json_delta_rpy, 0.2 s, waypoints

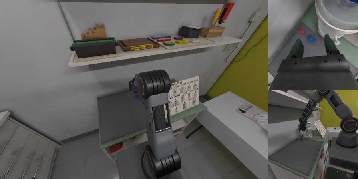R 594 -114 185, 54 -47 -70, -66 -75 -1, 64. Base. Camera 18 139 744, 69 -25 -68, -33 -94 0

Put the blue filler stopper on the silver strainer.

{"arm": {"position": {"x": 29.5, "y": 2.0, "z": -45.1}, "rotation": {"roll": 0.5, "pitch": 1.5, "yaw": -4.7}}}
